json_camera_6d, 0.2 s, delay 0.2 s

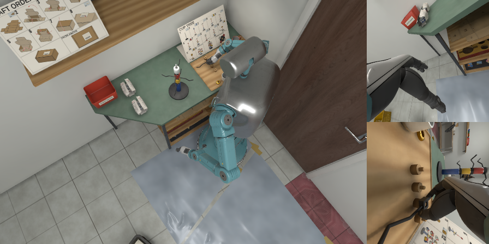R 209 -498 2079, -49 -3 87, -54 79 -28, 19, tips 15 24 125, 15 72 125, 6 43 74. L 19 223 1828, 3 36 93, 89 42 -19, 96, tips 15 12 123, 21 -106 124, 4 -106 125. Base. Camera 2586, -3 -36 -93
{"right": {"position": [0.209, -0.498, 2.079], "rotation": [0.679, 0.614, 0.402, -0.545, 0.789, -0.285], "gripper": 0.019, "thumb": [0.015, 0.024, 0.125], "index": [0.015, 0.072, 0.125], "middle": [0.006, 0.043, 0.074]}, "left": {"position": [0.019, 0.223, 1.828], "rotation": [0.459, -0.834, 0.306, 0.888, 0.417, -0.194], "gripper": 0.096, "thumb": [0.015, 0.012, 0.123], "index": [0.021, -0.106, 0.124], "middle": [0.004, -0.106, 0.125]}, "base": [0.000, 0.000, 0.000]}

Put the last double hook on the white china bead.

{"right": {"position": [0.209, -0.497, 2.079], "rotation": [0.679, 0.614, 0.402, -0.545, 0.789, -0.285], "gripper": 0.001, "thumb": [0.016, 0.038, 0.121], "index": [0.016, 0.058, 0.122], "middle": [0.006, 0.043, 0.071]}, "left": {"position": [0.019, 0.223, 1.828], "rotation": [0.459, -0.834, 0.306, 0.888, 0.417, -0.194], "gripper": 0.096, "thumb": [0.015, 0.012, 0.123], "index": [0.021, -0.106, 0.124], "middle": [0.004, -0.106, 0.125]}, "base": [0.000, 0.000, 0.000]}
